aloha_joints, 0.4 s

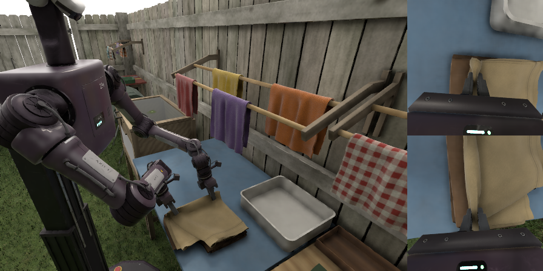R joints 42 6 -100 83 -51 -67 120, 333 61 72, 39 -2 -92, 43 -88 21, 12. L joints 18 24 -35 77 -42 -53 103, 512 145 72, 27 -9 -96, 43 -88 20, 8. Torso joints 935. Base. Camera 446 -667 811, 3 90 -44, 100 -4 -1
[0.306, 0.413, -0.616, 1.344, -0.735, -0.922, 1.791, 0.07, 0.739, 0.112, -1.746, 1.455, -0.894, -1.165, 2.102, 0.11, 0.935, 0.000, 0.000, 0.000]

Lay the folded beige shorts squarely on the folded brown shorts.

[0.274, 0.453, -0.623, 1.328, -0.682, -0.831, 1.748, 0.04, 0.716, 0.034, -1.783, 1.350, -0.845, -1.171, 2.078, 0.06, 0.935, 0.000, 0.000, 0.000]
